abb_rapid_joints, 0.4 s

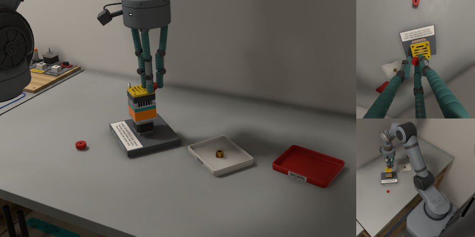R joints 16 -10 31 101 -15 55 -12, 583 -89 144, 0 -1 -100, 15 99 -1, 23. Torso joints 817. Base. Camera -217 -584 535, 78 42 -46, 46 -89 -3
MoveAbsJ [16.3,-9.8,31.5,101.0,-15.2,55.4,-12.4], vmax, fine, tool0;
g_MoveTo 23.1;
Set_torso [816.6];
Set_base [0.0,0.0,0.0];

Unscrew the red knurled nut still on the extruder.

MoveAbsJ [22.6,-18.4,32.6,98.8,-15.6,57.2,-65.9], vmax, fine, tool0;
g_MoveTo 14.8;
Set_base [0.0,0.1,0.0];
